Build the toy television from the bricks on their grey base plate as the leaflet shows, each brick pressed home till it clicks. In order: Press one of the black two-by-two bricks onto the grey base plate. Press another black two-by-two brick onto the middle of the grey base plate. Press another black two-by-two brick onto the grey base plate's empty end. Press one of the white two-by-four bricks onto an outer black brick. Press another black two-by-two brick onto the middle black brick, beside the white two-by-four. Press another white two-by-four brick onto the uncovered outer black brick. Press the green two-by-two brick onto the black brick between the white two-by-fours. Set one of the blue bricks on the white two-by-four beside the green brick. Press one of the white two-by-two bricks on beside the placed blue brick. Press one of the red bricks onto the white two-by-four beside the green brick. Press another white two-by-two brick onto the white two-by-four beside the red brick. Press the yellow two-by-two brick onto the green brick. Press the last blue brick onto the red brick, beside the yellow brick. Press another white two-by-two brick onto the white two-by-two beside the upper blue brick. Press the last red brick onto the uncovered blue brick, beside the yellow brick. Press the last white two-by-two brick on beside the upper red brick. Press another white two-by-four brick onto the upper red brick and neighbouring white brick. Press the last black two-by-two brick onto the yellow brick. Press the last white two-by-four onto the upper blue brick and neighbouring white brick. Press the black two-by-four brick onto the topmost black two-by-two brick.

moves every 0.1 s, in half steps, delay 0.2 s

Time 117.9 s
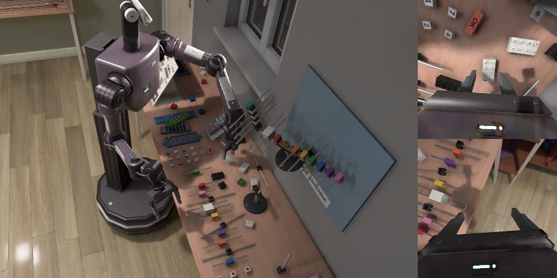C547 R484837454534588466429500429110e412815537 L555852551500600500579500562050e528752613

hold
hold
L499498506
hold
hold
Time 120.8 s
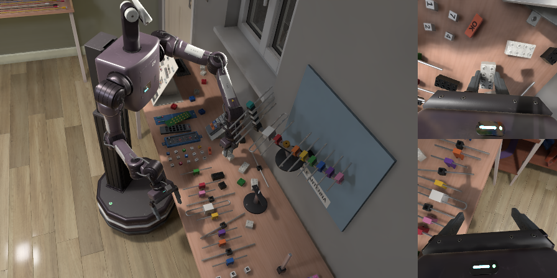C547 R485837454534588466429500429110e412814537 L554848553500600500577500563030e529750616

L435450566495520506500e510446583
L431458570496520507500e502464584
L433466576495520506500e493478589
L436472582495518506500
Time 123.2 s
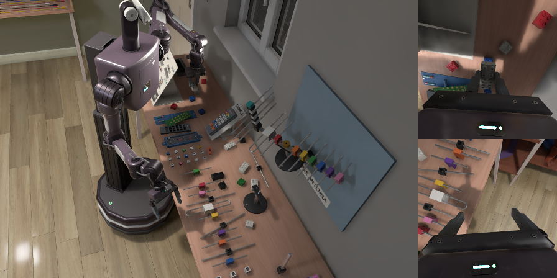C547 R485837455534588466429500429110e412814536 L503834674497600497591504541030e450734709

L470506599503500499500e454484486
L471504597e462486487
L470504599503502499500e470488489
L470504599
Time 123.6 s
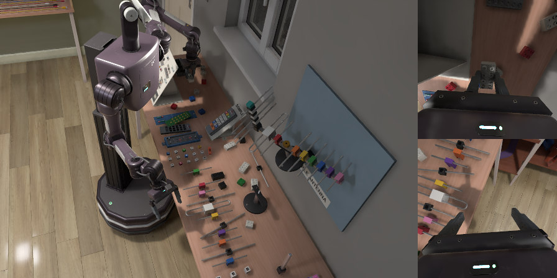C547 R485837455534588466429500429110e412815536 L497836697498600498591503541030e436730706

L468506598501500498500
L470506599502500496500
L470504599
L471506597e509504504
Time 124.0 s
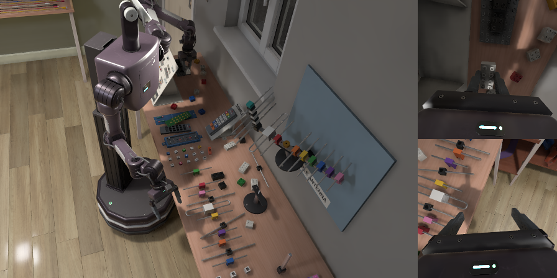C547 R485837455534588466429500429110e412815536 L490837719499600498592502540030e431727704

L475512590503502499500e516512508
L477520576
L486526546
L494528517
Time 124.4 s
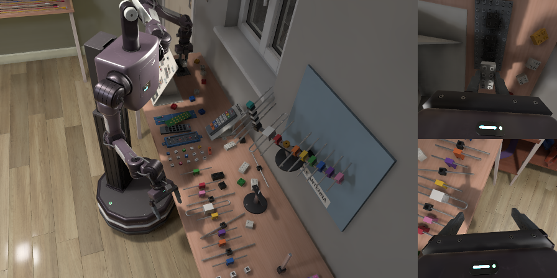C547 R485837455534588466429500429110e412814536 L484840741500600499592501539030e434728705

L498518504
hold
hold
hold
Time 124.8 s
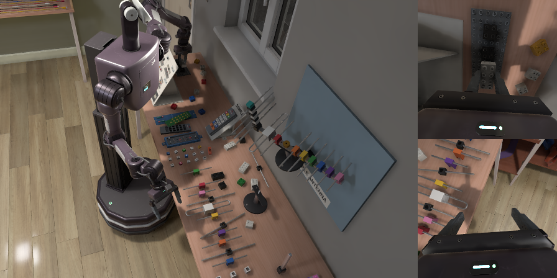C547 R485837455534588466429500429110e412814536 L483845745500600500592500539030e437731706

hold
L497498496
L496498494
hold
L498498499
hold
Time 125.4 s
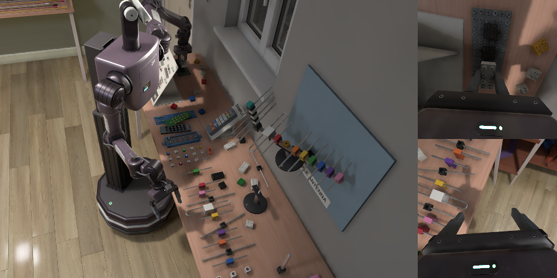C547 R485837455534588466429500429110e412814536 L483845744500600500592500539030e437730706

hold
L498512499
L497526501
L497526501
L498520499
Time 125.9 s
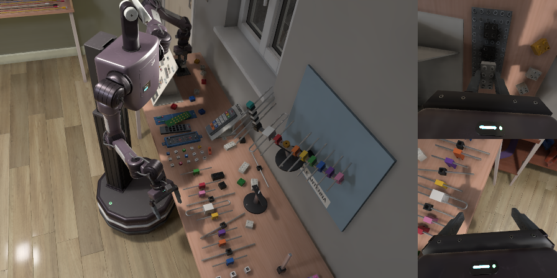C547 R485837455534588466429500429110e412814536 L483846744500600500592500539030e437731707

L498514499
L498508499
hold
hold
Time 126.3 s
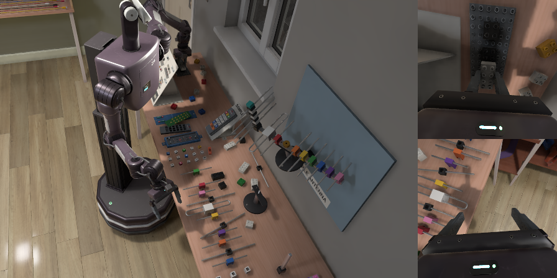C547 R485837455534588466429500429110e412814536 L483851745499600500592500539030e439734707

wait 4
L498498499
L498496499
L497496496
hold
L499498497
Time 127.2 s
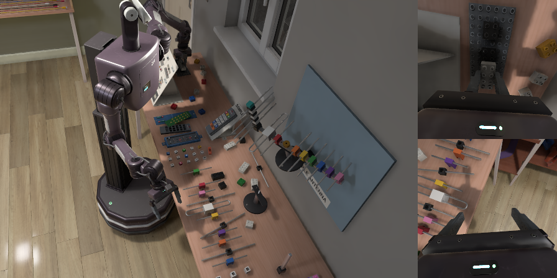C547 R485837455534588466429500429110e412814536 L483851745500600500592500539030e439734707

L499500497
L499502497
L498504499
L498508499
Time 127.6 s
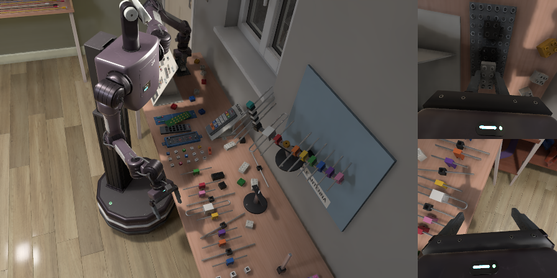C547 R485837455534588466429500429110e412814536 L483851744500600500592500539030e439734707

L498516499
L498522499
L498524499
L498526499e499516502
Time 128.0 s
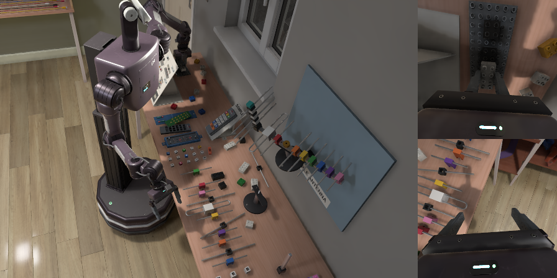C547 R484837454534588466429500429110e412814536 L483852744500600500592500539030e440734707

L498524499
L498514499
L498502499
L498500499
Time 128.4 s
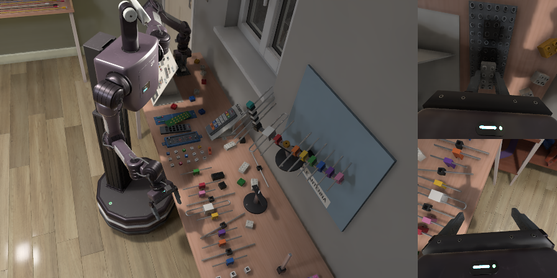C547 R484837454534588466429501429110e412815536 L483852744500600501592500539030e440735708

hold
hold
L496500498500500500520
hold
hold
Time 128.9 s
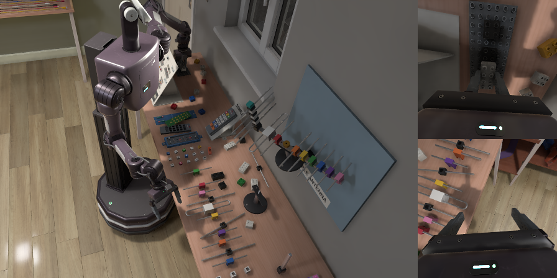C547 R485837455534588466429500429110e412815536 L483852744500600500592500539030e439735707

hold
hold
hold
hold
hold
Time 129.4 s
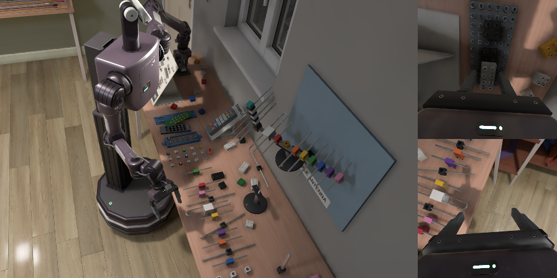C547 R485837455534588466429500429110e412815536 L483853744500600500592500539050e439735707

L499478497
L501456494
L505444473
L511442447
L519460422e471482487
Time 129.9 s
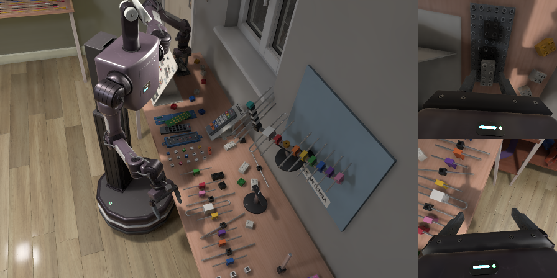C547 R485837455534588466429500429110e412815536 L483848744500600500592500539050e437732707

L524480404e479498492
L527490397498500499500e487504495
L527492397e498506499
L525492396e504508502
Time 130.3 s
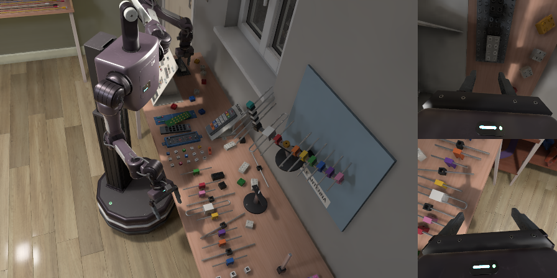C547 R484837454534588466429500429110e412815536 L487839728500600501592500539050e431728704

L527492397e511508505
L527492397e522512509
L525492396e532516512
L525492396e546516514
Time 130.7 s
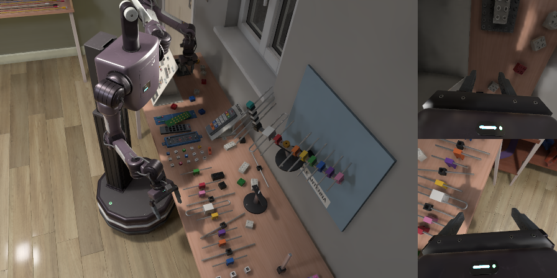C547 R485837455534588466429500429110e412815536 L494838705500600500592500539050e431729704

L527490397e555518516
L525490396e571522515
L525492396499502502500e581522516
L527492397e593524511
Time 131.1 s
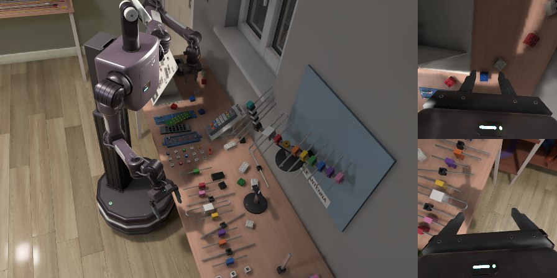C547 R485837455534588466429500429110e412815536 L500836682500600500592500539050e440732707

L527492397
L525490396
L525490396
L524492398
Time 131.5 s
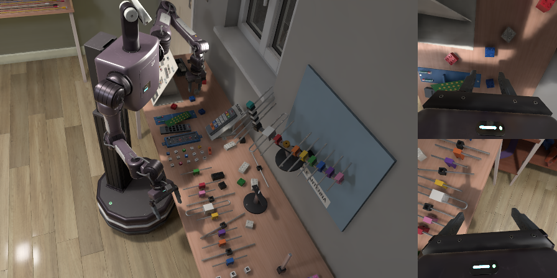C547 R485837455534588466429500429110e412815537 L507834659499600500593501538050e462737710

L524492398
L525490396
L525490396e616508426
Re496496496 L526492395497500501500e605500416
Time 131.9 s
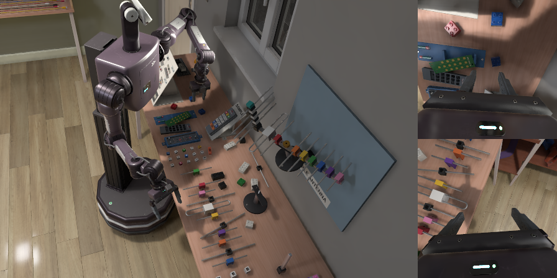C547 R485837455534588466429500429110e412815537 L513833636499600500592501538050e491742702

L524492395e595490405
L525492396e588474397
L527494397e573460391
L526498399496500498500e555474396
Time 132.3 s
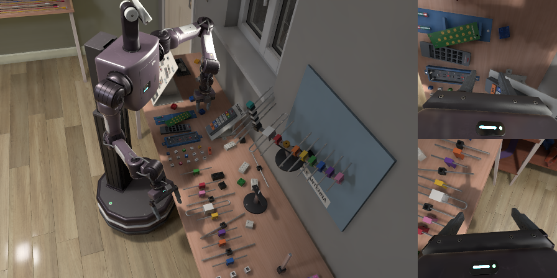C547 R485837454534588466429500429110e412815536 L519831613499600499592502538050e515742683

L524502398495498497500e541494404
L525504396493496496500
L525508396492496494500
L525512396492496494500
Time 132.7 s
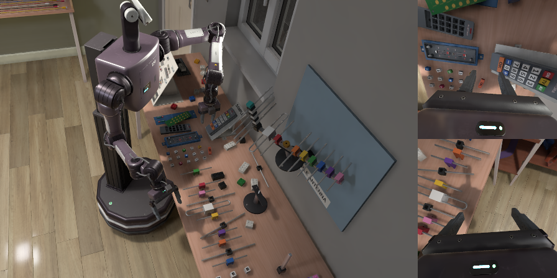C547 R485837454534588466429500429110e412815537 L526831590499600498592501539050e528737660

L525512396491496495500
L525512396489496495500e507514416
L526512399490496493500
L526512399492494494500
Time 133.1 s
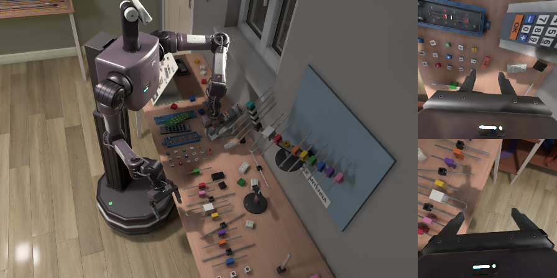C547 R485837454534588466429500429110e412814537 L532833566503600492591500542050e532740641

L526512399491494496500
L526512399489496495500
L526512399489496495500
L526512399489496495500
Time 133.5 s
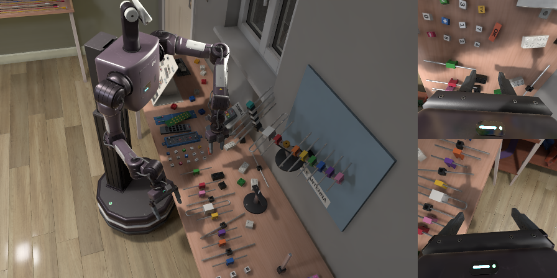C547 R485837454534588466429500429110e412814537 L538837543507599486589500546050e531743622

L525514401491496496500
L524520407492496494500
L522528421492496494500
L514532454
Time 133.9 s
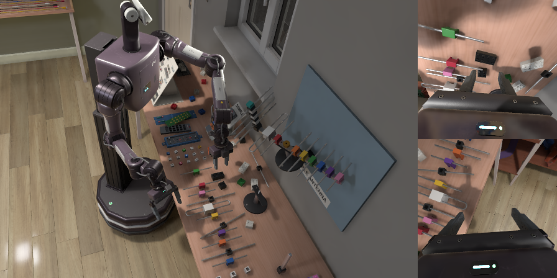C547 R484837454534588466429500429110e412814537 L544840520511597480587500548050e525748603

L507530486
L503518504
L500504504498500499500
hold
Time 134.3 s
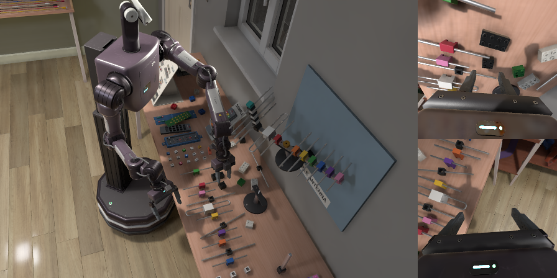C547 R484837454534588466429500429110e412814537 L547847507514596477587500550050e516754590

hold
hold
hold
L499498506
L498498508
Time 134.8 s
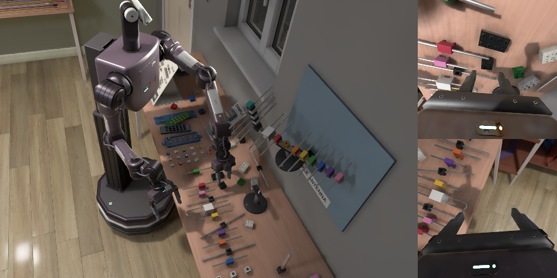C547 R484837454534588466429500429110e412814537 L548848507514596476587500550050e516755591

hold
hold
L497510505
L496524504500502500500
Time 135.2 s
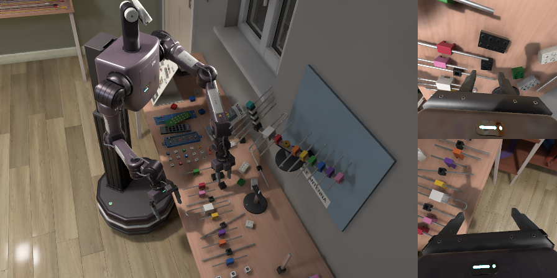C547 R485837454534588466429500429110e412814537 L548848508514596476587500550050e517754591

L494536504500504500500
L496538503
L496532504
L498522504
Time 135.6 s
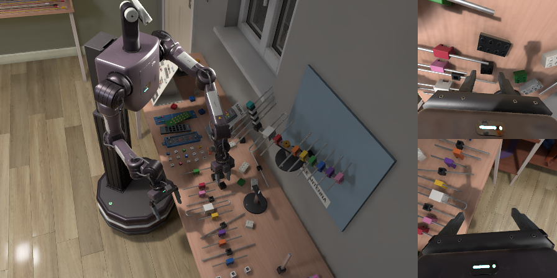C547 R484837454534588466429500429110e412814537 L547853508514596476587500549050e515757590

L498510504
L498502504
hold
L498498504500502500470
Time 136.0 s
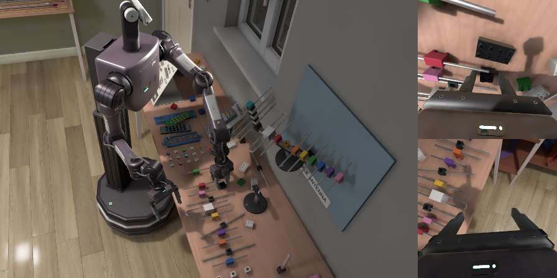C547 R484837454534588466429500429110e412814537 L547858508513596476587500548050e513761589

hold
hold
hold
hold
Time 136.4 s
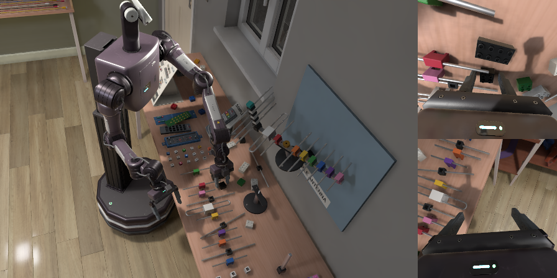C547 R484837454534588466429500429110e412814537 L547859508513596476588500548046e513761589

hold
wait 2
L498478504
L497454505e519470512
L496430516e535454529
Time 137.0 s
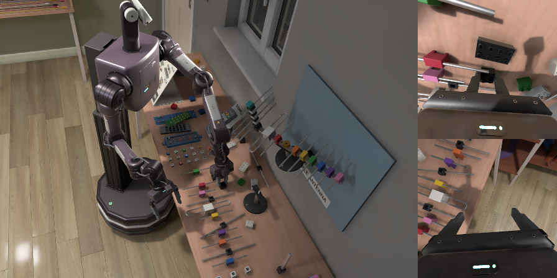C547 R484837454534588466429500429110e412814537 L547859508513596476588500548030e513761589

L493418532e545450549
L488426559e550456570
L485444584e549466590
L482464598499500502500e543480602
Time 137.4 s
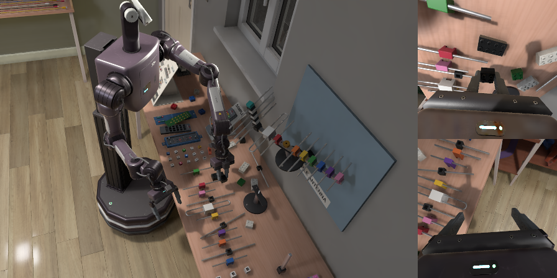C547 R484837454534588466429500429110e412815537 L546845511514596476588499548030e521752596

L481476605e532486601
L480480606e522486603
L481480605501500503500e513486598
L479482604e506486599
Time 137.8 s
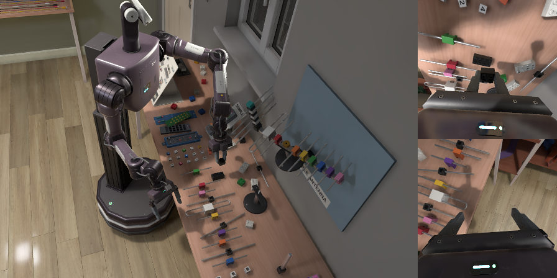C547 R485837454534588466429500429110e412815537 L543836532513596476588500548030e531746619

L478482605e499484600
L481480605
L481482605
L481480605
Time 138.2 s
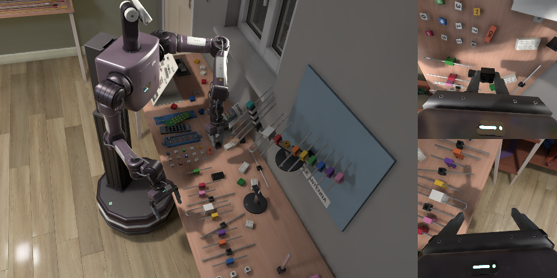C547 R485837454534588466429500429110e412815537 L538831555513596475588501548030e532742642

L481482605501502503500
L480480602
L480480602e444490597
L480482602e432492595
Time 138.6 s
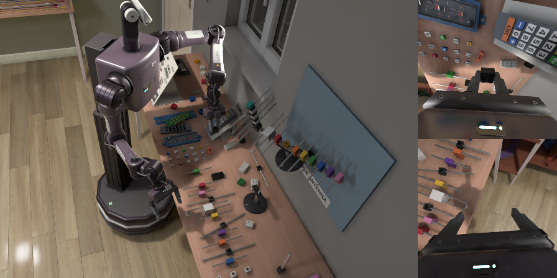C547 R485837454534588466429500429110e413815537 L534827578512596475588501548030e526740666

L480482602e420498592
L482480603e409504588
L480480602e397508580
L480482602
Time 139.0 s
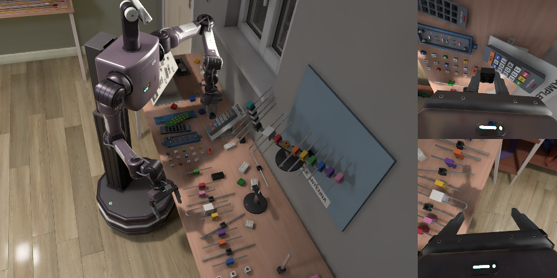C547 R485837454534588466429500429110e412814536 L530823601511596475588502547030e510739688

L477486603501500503500
L473492603
L472496600e376518532
L470502599e376520520
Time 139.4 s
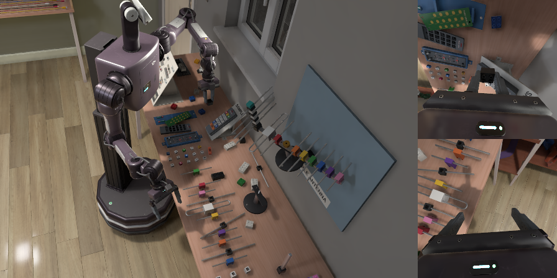C547 R485837455534588466429500429110e412815536 L526819624510596475588503547030e484741705

L466508599501502498500e382500508
L462512597e391480499
L462514597501502498500e403482493
L462514597e412472487
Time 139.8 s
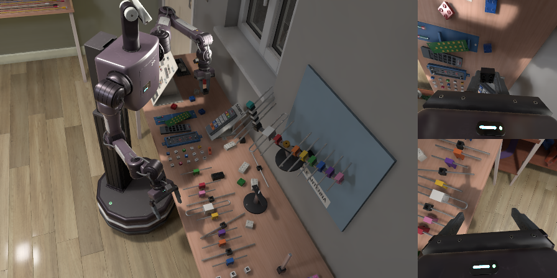C547 R485837455534588466429500429110e412814536 L519820647510596475589503546030e456743710

Re500500500 L462514597500502500500e430462483
L462516597
L463516596501504498500
L463514596
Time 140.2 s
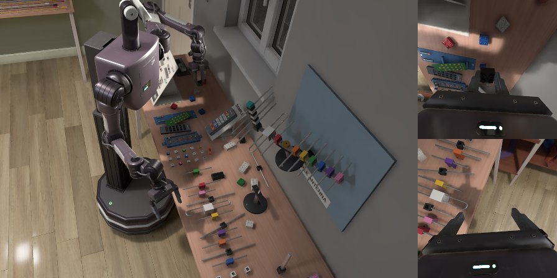C547 R485837455534588466429500429110e411814536 L511823669510596475589502545030e436737707

L460516596
L460516596503502499500e485490490
L462514597e487494494
L462514597500502500500
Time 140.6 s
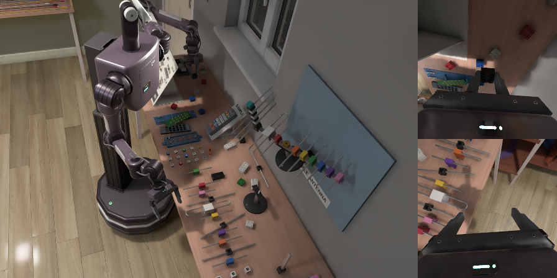C547 R485837455534588466429500429110e412815536 L503827691510596474590502544030e427732703

L462516597500502500500
L463516596501502498500
L461514595501502498500
L461514595
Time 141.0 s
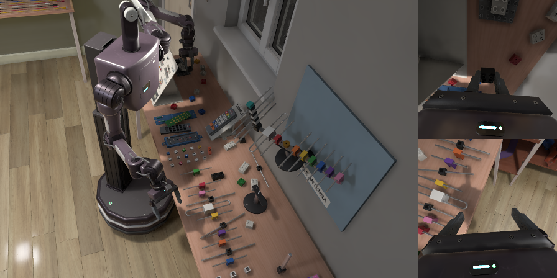C547 R485837455534588466429500429110e412815536 L495831713510596474591501542030e427730703

L463516596503502499500
L462516597503504499500e546510516
L463516596e554518518
L465522588e563526516
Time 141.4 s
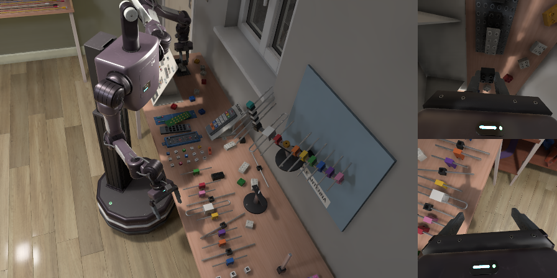C547 R485837455534588466429500429110e412815536 L486835735511596474591500541030e434729705

L468528576500500500500e566540515
L480530548
L493528519503500499500
L496518503
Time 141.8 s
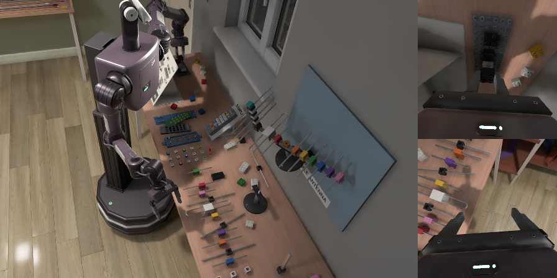C547 R485837455534588466429500429110e412815536 L479840754511596474592500539030e447735709

L496504498502500501500
hold
L498498499
hold
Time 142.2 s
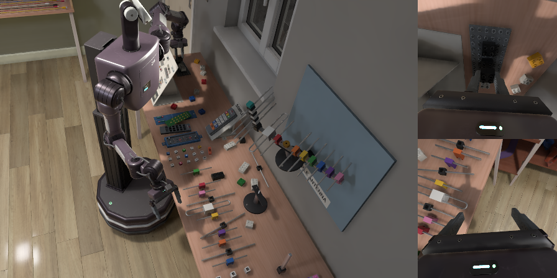C547 R485837455534588466429500429110e412815536 L478844757511596475592500539030e450739709

hold
hold
hold
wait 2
L498498495
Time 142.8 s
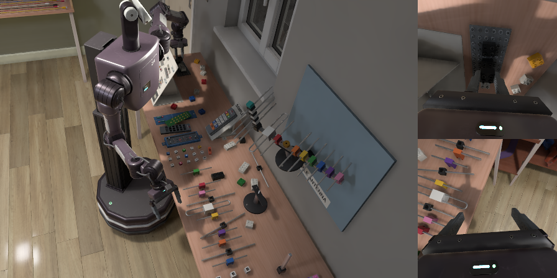C547 R485837455534588466429500429110e412815536 L478844757511596475592500539030e450739709

L496498494
hold
L499498497
hold
hold
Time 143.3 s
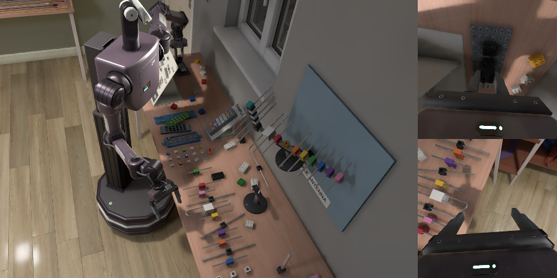C547 R485837455534588466429500429110e412815536 L478844756511596475592500539030e449738709

L498508499
L498522499
L499528497501500498500
L501524494
L498516495
